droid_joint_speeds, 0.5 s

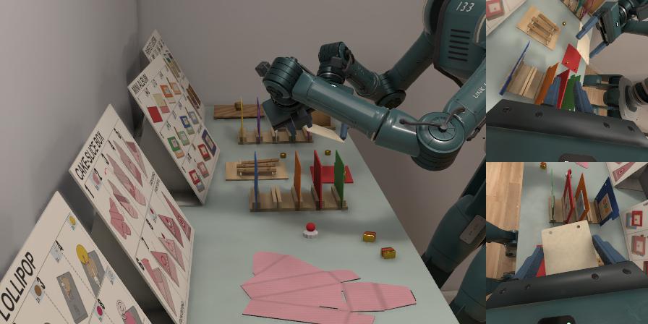R joints 27 33 -34 123 -116 77 -48, 406 -47 123, 21 68 -70, 93 7 35, 93. L joints 51 35 -33 82 -77 99 -36, 480 148 181, -23 -74 -63, -90 -8 42, 26. Torso joints 386. Base. Camera 644 1780 597, -3 -96 -29, -100 3 -2

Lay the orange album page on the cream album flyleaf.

[-0.19, 0.17, 0.09, -0.15, 0.29, 0.10, 0.19, 0.18, -0.25, 0.29, 0.15, 0.22, -0.14, -0.20, -0.68, 0.76, 0.000, 0.000, 0.000, 0.000]
